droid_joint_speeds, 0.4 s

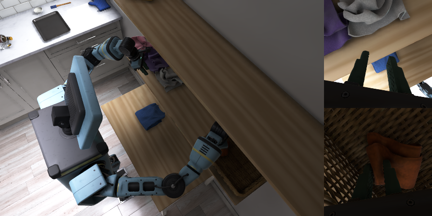R joints 106 39 -79 58 80 -96 44, 613 -376 1189, 22 -4 -97, -42 -91 -6, 18. L joints 102 42 -61 96 89 -98 17, 506 198 1264, 33 -25 -91, -61 -79 -1, 31. Torso joints 516. Base. Camera 158 -553 2236, 26 43 -87, 85 -53 -1

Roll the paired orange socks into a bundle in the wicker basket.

[0.03, -0.15, 0.00, -0.23, -0.02, 0.00, -0.07, 0.83, 0.00, 0.00, 0.00, 0.00, 0.00, 0.00, 0.00, 0.72, 0.000, 0.000, 0.000, 0.000]
